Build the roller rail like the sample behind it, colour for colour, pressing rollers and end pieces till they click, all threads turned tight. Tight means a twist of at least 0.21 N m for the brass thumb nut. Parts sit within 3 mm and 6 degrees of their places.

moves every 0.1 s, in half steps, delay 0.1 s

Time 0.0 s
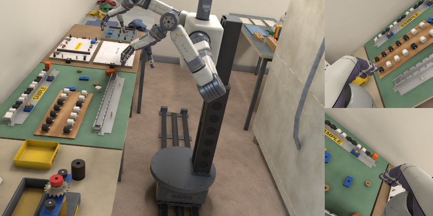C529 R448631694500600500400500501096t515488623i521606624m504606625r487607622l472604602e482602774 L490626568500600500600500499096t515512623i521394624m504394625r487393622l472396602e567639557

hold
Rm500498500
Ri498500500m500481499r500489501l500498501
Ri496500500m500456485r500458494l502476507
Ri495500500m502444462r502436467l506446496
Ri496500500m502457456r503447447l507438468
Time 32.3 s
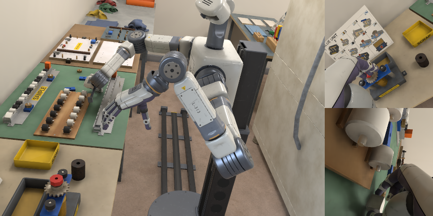C529 R436702650532564569409500542016t515524625i515567626m506544574r490540566l479539559e484636670 L489626451500600500600500499096t515512623i521394624m504394625r487393622l472396602e566639440

Rt501508498i501491497m500500499r500500499l500500499
Rt501513496i502486495m500500497r500500497l500500497
R500498500t501516496i502486495l501500497
Ri502486496m500500497r500500497
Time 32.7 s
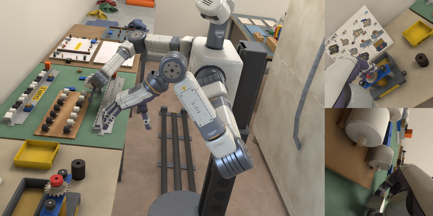C529 R436702650532564569409500542015t515524624i516564625m506544572r490540564l479539558e484636670 L489626451500600500600500499096t515512623i521394624m504394625r487393622l472396602e566639440

Rm500500497r500500497l501501498
R500498500m500500497l501500498
R502480498500498500500m500500497r500500497l500500498
R503458492496494501500m500500497r500500497l500500498e502464512
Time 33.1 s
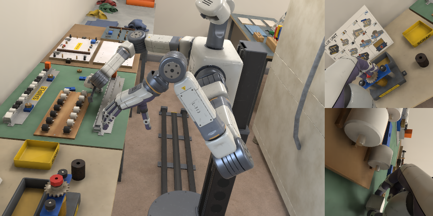C529 R436701650532564570409500542015t515525624i516565625m506544569r490540561l479539555e484635671 L489626451500600500600500499096t515512623i521394624m504394625r487393622l472396602e566639440

R508450467484480502500e505446520
R516458437470462504500m500500497r500501497l500501498e512448533
R523472416462448503500e520466542
R525484412458442503500m500500497
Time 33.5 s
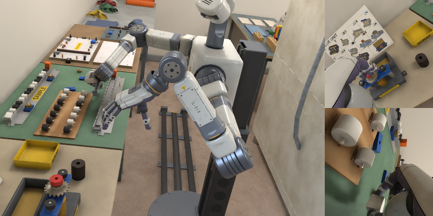C529 R437693641518574565403503523015t515525624i516565625m506544565r490541558l479540553e486626677 L489626451500600500600500499096t515512623i521394624m504394625r487393622l472396602e567639440

R523490410456442502500m500501498r500501499l500501499
R523494410457442497500
R521494411457442493500
R518494409458440489500r500501499l500501499
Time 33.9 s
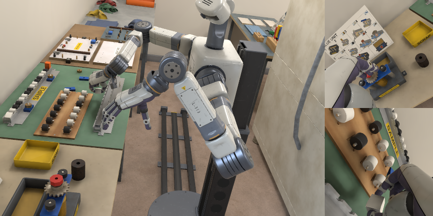C529 R441691622495590542402504481015t515525624i516565625m506545563r490542557l478541551e491626685 L489626451500600500600500499096t515512623i521394624m504394625r487393622l472396602e566639440

R516496409459440483500
R514496409461440477500
R513496412462442475500
R512496410464442472500
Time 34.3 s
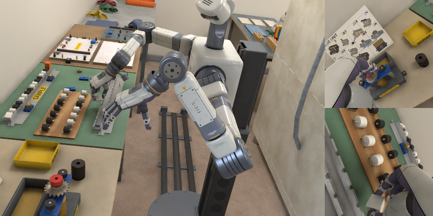C529 R445691602496599514419505441015t515525624i516565625m506545563r490542556l478542551e493628688 L489626451500600500600500499096t515512623i521394624m504394625r487393622l472396602e566639440

R510498408468442470500
R508498406471442465500
R508498402477442463500
R508498402481442460500
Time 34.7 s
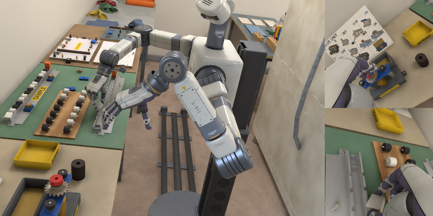C529 R448690583517598495450504413015t515525624i516565625m506545563r490542556l478542551e487634677 L490626451500600500600500499096t515512623i521394624m504394625r487393622l472396602e566639440

R511498402485440460500
R512500404485442460500
R512504424488454469500
R507512449491470479500
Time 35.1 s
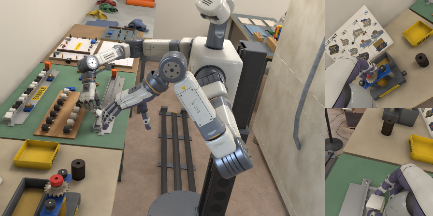C529 R451689563546589498490502401015t515525624i516565625m506545563r490542556l478542551e479644650 L489626451500600500600500499096t515512623i521394624m504394625r487393622l472396602e566639440

R503512477495486491500e496510450
Re497498480
R498502502500500500500
hold
